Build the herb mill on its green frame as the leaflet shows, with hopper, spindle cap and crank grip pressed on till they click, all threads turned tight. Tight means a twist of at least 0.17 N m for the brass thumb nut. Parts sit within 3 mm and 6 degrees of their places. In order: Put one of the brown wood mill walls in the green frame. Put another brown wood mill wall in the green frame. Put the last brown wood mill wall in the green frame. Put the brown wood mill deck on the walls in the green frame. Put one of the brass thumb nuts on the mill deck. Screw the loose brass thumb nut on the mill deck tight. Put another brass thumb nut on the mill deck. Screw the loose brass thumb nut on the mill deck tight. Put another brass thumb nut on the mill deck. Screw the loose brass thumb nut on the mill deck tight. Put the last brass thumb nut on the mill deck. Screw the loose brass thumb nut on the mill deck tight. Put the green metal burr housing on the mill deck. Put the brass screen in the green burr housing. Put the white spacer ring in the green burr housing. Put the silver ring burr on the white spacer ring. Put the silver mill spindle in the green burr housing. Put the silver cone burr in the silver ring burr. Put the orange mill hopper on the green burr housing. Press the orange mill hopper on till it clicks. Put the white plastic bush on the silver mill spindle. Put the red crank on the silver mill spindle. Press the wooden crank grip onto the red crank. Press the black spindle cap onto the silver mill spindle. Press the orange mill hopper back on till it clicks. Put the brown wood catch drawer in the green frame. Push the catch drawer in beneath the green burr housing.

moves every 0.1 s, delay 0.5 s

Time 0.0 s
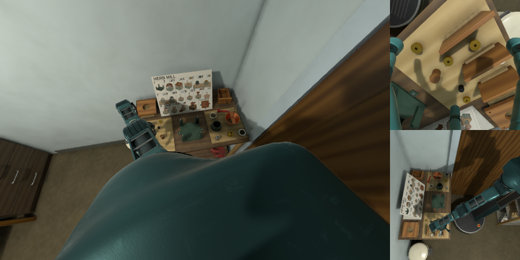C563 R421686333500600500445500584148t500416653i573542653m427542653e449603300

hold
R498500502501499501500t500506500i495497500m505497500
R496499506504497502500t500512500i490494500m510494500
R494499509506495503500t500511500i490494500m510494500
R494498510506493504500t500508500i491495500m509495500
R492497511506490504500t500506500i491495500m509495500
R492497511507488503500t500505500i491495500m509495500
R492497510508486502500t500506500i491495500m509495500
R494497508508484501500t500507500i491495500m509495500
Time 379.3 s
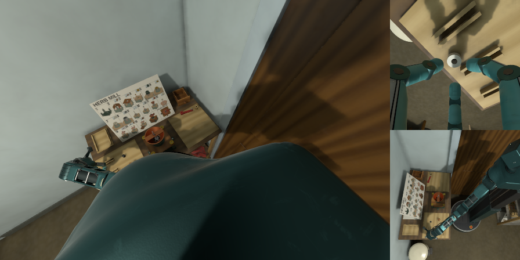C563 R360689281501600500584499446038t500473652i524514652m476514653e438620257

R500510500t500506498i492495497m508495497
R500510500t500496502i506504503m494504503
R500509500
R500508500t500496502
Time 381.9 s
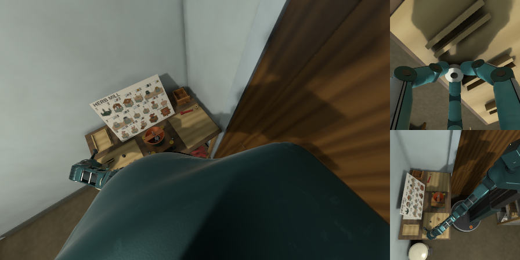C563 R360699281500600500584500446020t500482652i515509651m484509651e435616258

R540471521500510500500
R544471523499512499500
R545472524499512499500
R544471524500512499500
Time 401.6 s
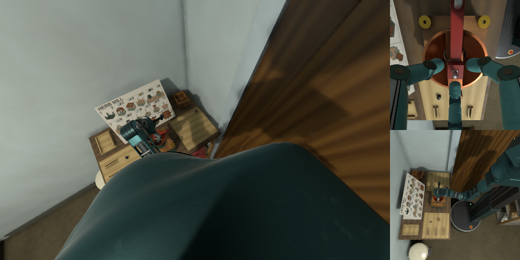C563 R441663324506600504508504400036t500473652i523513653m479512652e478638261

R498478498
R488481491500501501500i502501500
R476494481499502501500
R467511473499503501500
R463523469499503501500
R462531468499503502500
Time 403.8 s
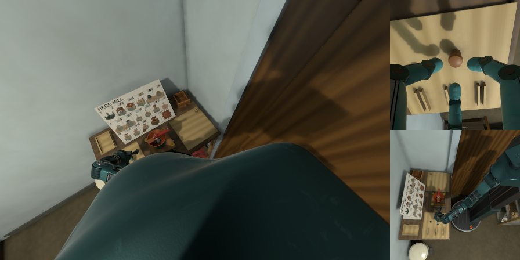C563 R401694292501600501495501400041t500471652i525514653m475514652e463635253

R501518500
R500518500
R500516500
R500512500
R500506500
hold
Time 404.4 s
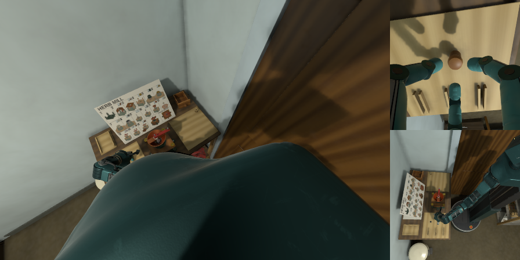C563 R402697292500600500495500400041t500471652i525514653m475514652e463635253

R500500500
hold
Rt500502500i497498500m502499500
Rt500508500i492496500m507496500
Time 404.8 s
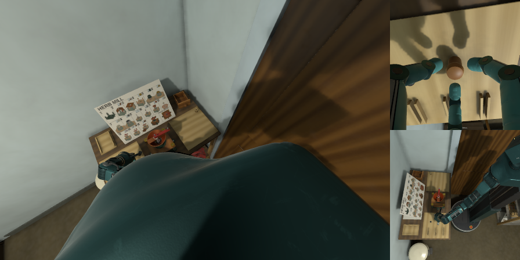C563 R402704292500600500495500400041t500471652i525514653m475514652e463635254

Rt500507500i495497499m505497500
Rt500505498i493496497m507496497
Rt500501500i498499500m501499500
Rt500503501i498499501m503498501
Rt500502501i498499501m502499501
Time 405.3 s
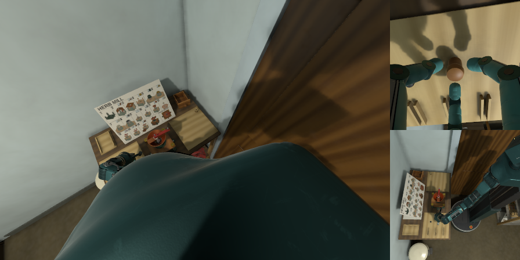C563 R402704292500600500495500400035t500474652i522513653m478513652e463635254

Ri499499500m501499500
Rt500506497i491495496m508495496
Rt500512494i484491491m516491491
Rt500516491i479488487m520488487
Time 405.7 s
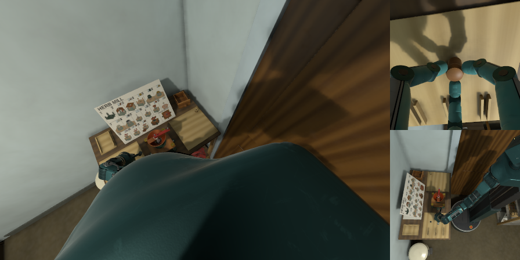C563 R402704292500600500495500400025t500479652i518510652m482510652e463635254

Rt500513494i483490490m517490490
Rt500509496i487492493m513493493
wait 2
R500489500
R500477500
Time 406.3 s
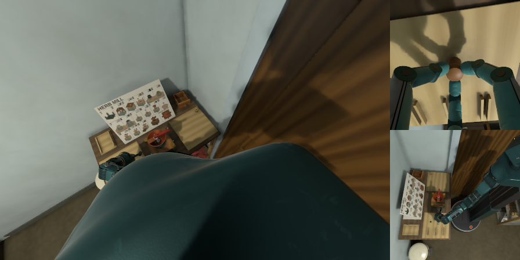C563 R402704292500600500495500400020t500482651i515509652m484509651e463635254

R500463500
R500454500t500511495i485491492m515491492
R500448501t500513494i483490490m517490490
R501446501t500515492i481489488m519489488
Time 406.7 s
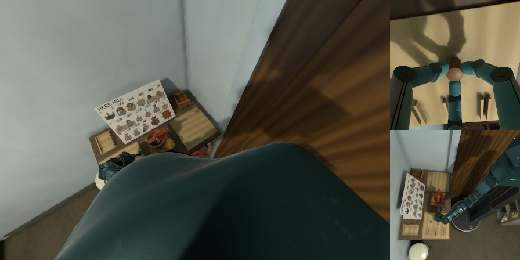C563 R402703291500600500495500400020t500481652i516509652m484509651e463635254

R506446505
R511448509m519489489
R520454516t500514493
R527460522
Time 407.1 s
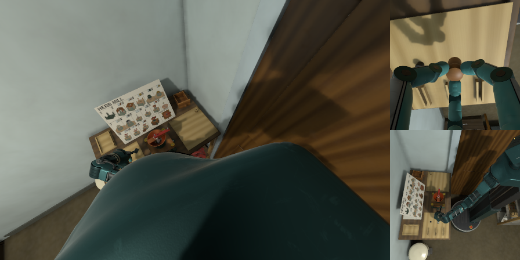C563 R402685292499600500495500400020t500481651i516509652m484509651e463635253

R534469527
R538476530
R541482532
R541484533t500512495i484491491m516491491
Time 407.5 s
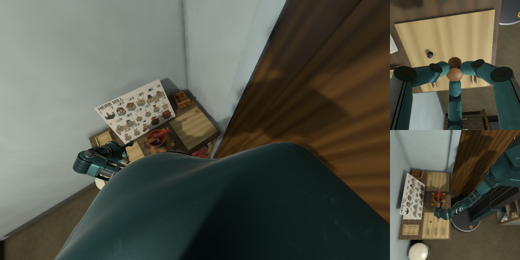C563 R406664295499600500495500400019t500482651i515509651m484509651e462634256

R541486533t500509496i487492493m513492493
R541486533m513492493
R542485533m513492493
R542485533m513492493
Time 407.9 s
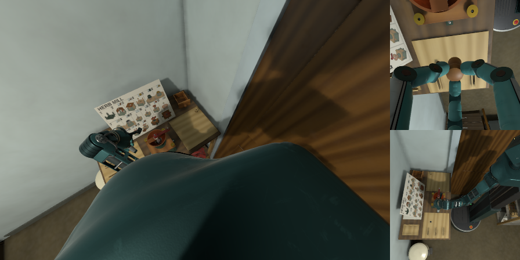C563 R421653307499600500495499400019t500482651i515509651m484509651e466634261

R541485532
R538487531
R534493527
R529502523
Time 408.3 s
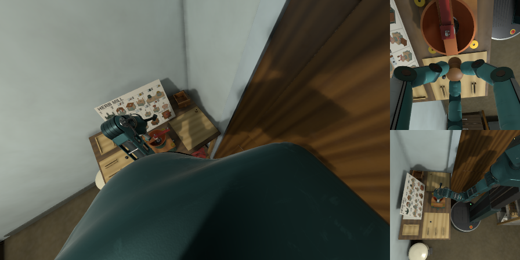C563 R438647320499600499495499400020t500481652i515509652m484509651e470634268

R519511515
R510517507
R503517502
R501512500
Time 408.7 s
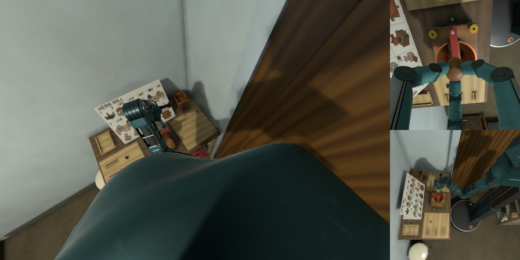C563 R454642333499600499495499400020t500481652i515509652m484509651e475632276

R500506500
hold
hold
hold
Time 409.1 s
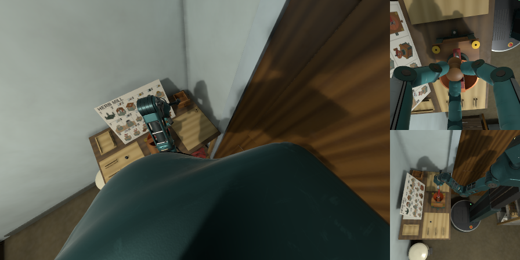C563 R459648337500600499495499400020t500481652i515509652m484509651e479634275

R501504498499500502500
R503508496499500504500
R503510497499500504500
R502509499
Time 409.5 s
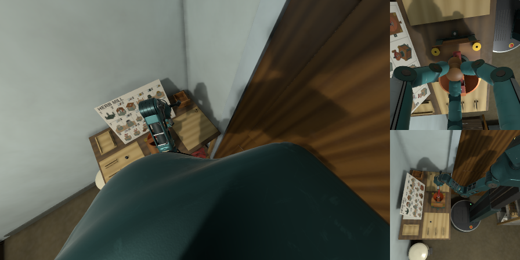C563 R459649337500600500495500400020t500481652i515509652m484509651e479634274

R500509500
R499508499
R499507500
R499507500
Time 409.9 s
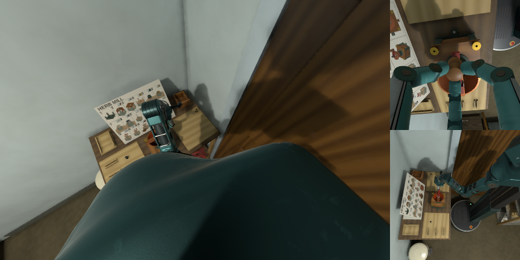C563 R460651336496600499495498400020t500481652i515509652m484509651e481635273

hold
hold
hold
Rt500516492i480488488m519488488
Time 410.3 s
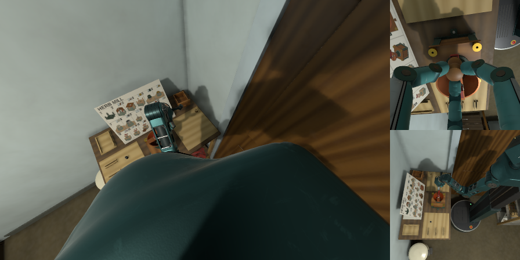C563 R460655336495600498495498400020t500481652i515509652m484509651e482636270

Rt500520489i475485483m524485483
Ri475485483m525485483
Rt500520489i475485483m525485483
R500501500m525485483
R500503499m525485483
R500505499
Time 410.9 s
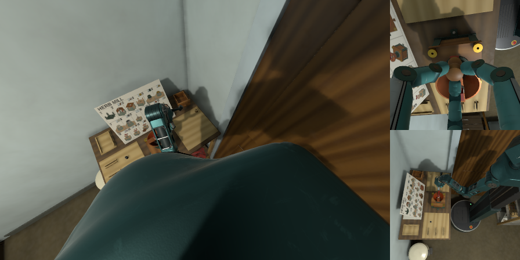C563 R460656336495600498495498400019t500482651i515509651m484509651e482636269

R500506499
R499508498499500500500t500523487i472483479m528483480
R498509498t500526484i469481475m531481476
R498511497t500528482i466480471m533480472
